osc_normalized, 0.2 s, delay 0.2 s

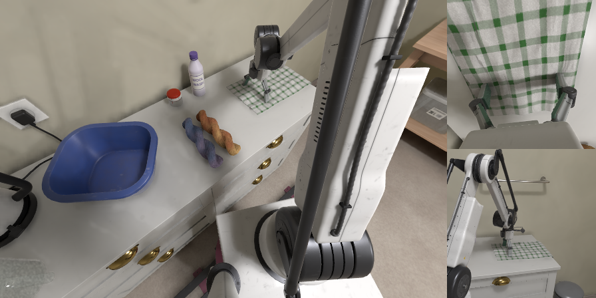R 654 -99 822, 0 0 -100, -89 -45 0, 126. Camera 46 186 1386, 51 -11 -86, -21 -98 0

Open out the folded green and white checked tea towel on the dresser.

[-0.108, 0.236, 0.000, 0.000, 0.000, 0.000, -1.00]
